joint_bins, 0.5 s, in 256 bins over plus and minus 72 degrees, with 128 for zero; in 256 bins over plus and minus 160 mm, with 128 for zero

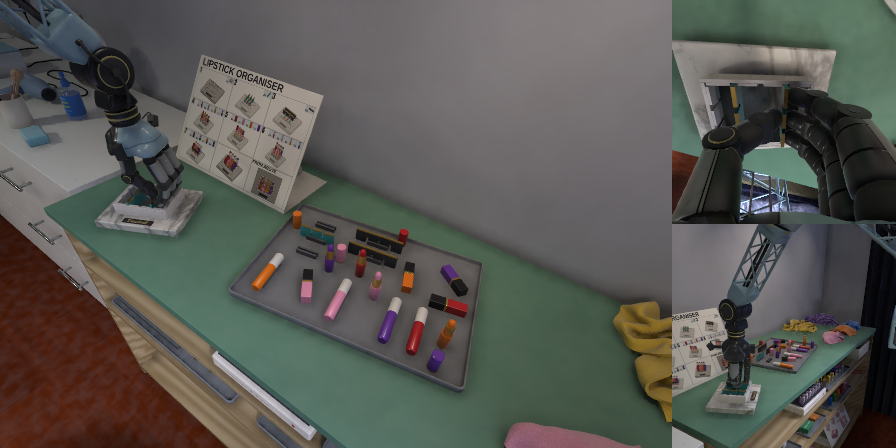R joints -49 58 -33 104 42 30 60, 664 228 62, 5 -12 -99, 36 -92 13, 0, tips 0 -13 176, 30 11 178, 0 11 178, -30 11 178. Torso joints 642. Camera 224 -422 581, 70 30 -65, 45 -89 8

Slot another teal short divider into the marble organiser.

128 128 128 128 128 128 128 20 128 123 128 128 135 128 128 134 128 128 134 128 128
